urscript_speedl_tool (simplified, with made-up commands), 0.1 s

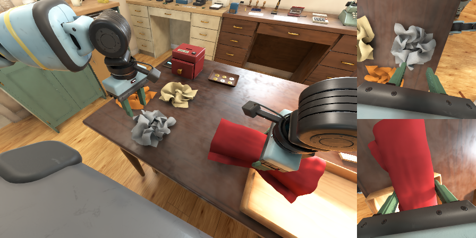R 225 324 164, 14 96 26, 49 -29 82, 81. L -137 307 308, 0 100 -1, -54 -1 -84, 50. Base. Head 25 50. Camera 423, 0 77 64, 100 0 0

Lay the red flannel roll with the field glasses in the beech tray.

right: speedl(in_tool([-0.203, -0.016, 0.001, -0.15, -0.04, -0.02]), a=5)
right: rq_move(116)
left: speedl(in_tool([0.000, 0.000, 0.000, 0.00, 0.00, 0.00]), a=5)
left: rq_move(139)
set_base([0.000, 0.000, 0.00])
set_head([0.00, 0.00])
